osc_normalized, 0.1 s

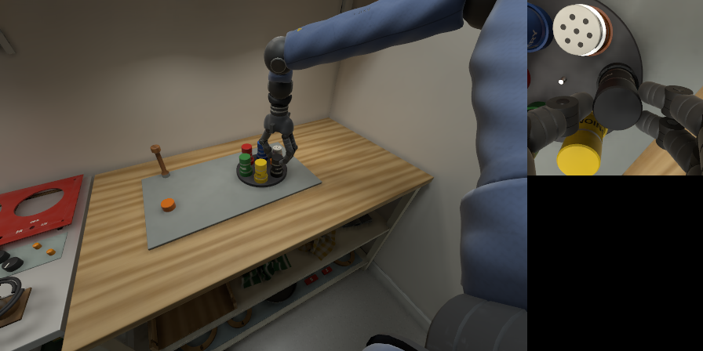R 763 -281 972, -1 1 -100, -76 -64 0, 40, tips 0 -31 176, 15 30 178, -15 31 178. Base. Camera 138 -31 1434, 73 -23 -64, -30 -95 0

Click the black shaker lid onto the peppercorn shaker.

[-0.001, 0.010, 0.056, 0.000, 0.000, 0.000, 0.38, 0.000, -0.024, 0.001, 0.000, 0.020, 0.000, 0.000, 0.020, 0.000, 0.000, 0.000, 0.000]
